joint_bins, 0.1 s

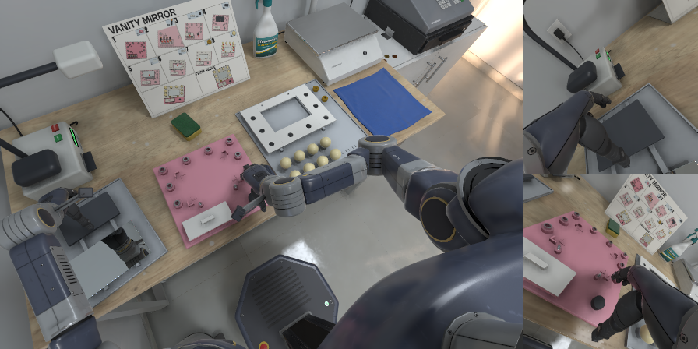R joints 25 48 -96 115 11 -98 81, 387 -14 946, 1 0 -100, 100 0 1, 96, tips 15 -12 123, 21 105 124, 4 106 125, -13 106 121, -28 104 102. L joints 64 50 -60 74 40 -64 5, 572 437 941, 0 -1 -100, -98 -18 0, 96, tips 15 12 123, 23 -106 124, 6 -106 125, -10 -40 68, -21 -38 62. Torso joints 657. Base. Camera 153 118 1611, 37 -24 -90, -49 -87 3

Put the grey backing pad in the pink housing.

141 130 126 131 131 135 122 219 128 128 128 128 128 128 128 125 128 128 125 128 128 126 129 131 127 128 131 127 126 128 255 128 128 128 128 128 128 128 128 128 128 128 128 127 127 127 128 128 128 128
